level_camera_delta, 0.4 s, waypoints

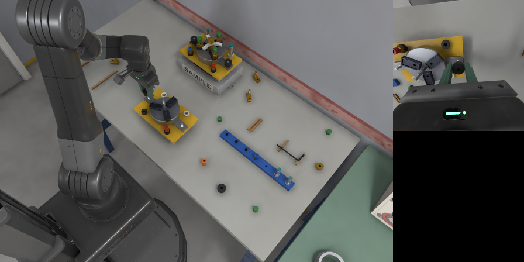R -195 968 714, 0 100 0, -72 0 69, 29. Base. Camera 1068, -1 87 49, 100 1 0

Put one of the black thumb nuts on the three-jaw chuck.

R501506500499500499471 B500500500
